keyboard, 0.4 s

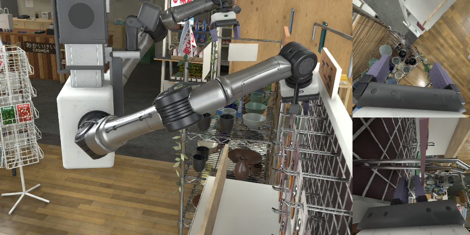R 364 349 986, 29 89 36, -95 21 23, 17. L 224 252 1610, 17 94 -28, -94 8 -33, 94. Base. Camera 1986, 1 37 93, 100 -3 0

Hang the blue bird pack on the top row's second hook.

R> z5
